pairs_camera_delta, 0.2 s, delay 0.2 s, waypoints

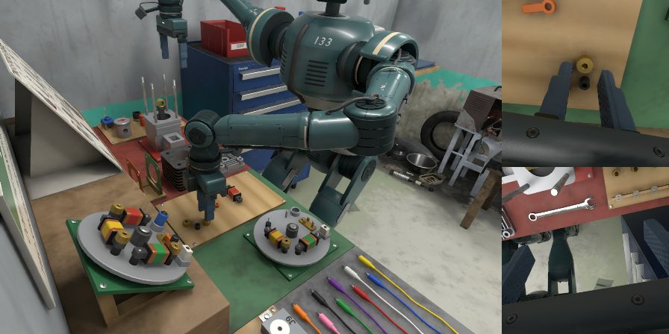R -241 -338 987, -5 84 54, -62 -46 64, 110. L -103 100 725, -6 84 55, 51 50 -70, 27. Base. Camera 525, 5 -84 -54

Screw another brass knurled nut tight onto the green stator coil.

L: position x=-1 y=+16 z=+12 rotation rx=+0.0 ry=+0.0 rz=+0.0 | base forward=+0 left=+0 turn_left=+0.0
